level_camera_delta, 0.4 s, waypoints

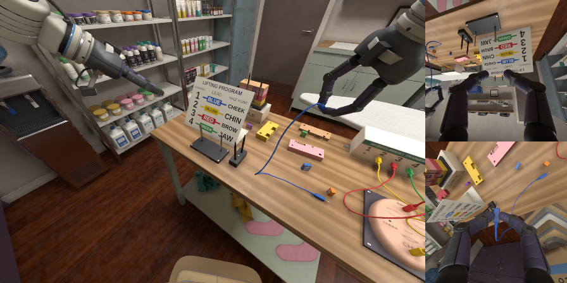R 260 167 298, -14 93 33, 23 35 -91, 5, tips 0 -10 145, 0 12 146. L -156 167 387, 56 70 45, -63 0 78, 27, tips 0 22 146, 0 -21 147. Base. Camera 460, 0 69 73, 100 0 0

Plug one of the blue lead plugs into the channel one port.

R500450510534458487495t500526484i500461474 L500500500500500500501i500499500 B500500500
